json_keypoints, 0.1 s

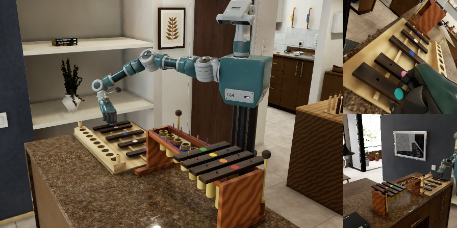R 179 -665 28, 0 0 -100, 47 88 0, 22, tips 15 21 124, 15 73 125, 6 43 74, -10 40 66, -21 39 59. Base. Camera 1519 431 663, -83 -45 -32, -48 88 1
{"arm": {"points": [178.8, -664.7, 147.8, 169.3, -683.4, 27.8, 189.4, -645.9, 27.9], "thumb": [15.3, 20.7, 124.2], "index": [15.2, 73.0, 125.2], "middle": [6.0, 43.3, 73.9], "ring": [-9.7, 40.3, 65.6], "little": [-21.2, 38.8, 59.4]}, "base": [0.0, 0.0, 0.000]}

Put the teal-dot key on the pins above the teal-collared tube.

{"arm": {"points": [178.8, -664.5, 147.9, 170.1, -681.7, 27.9, 188.5, -647.2, 28.0], "thumb": [15.3, 24.2, 124.2], "index": [15.2, 70.0, 125.2], "middle": [5.9, 43.4, 74.2], "ring": [-9.7, 40.4, 65.7], "little": [-21.2, 39.5, 58.7]}}
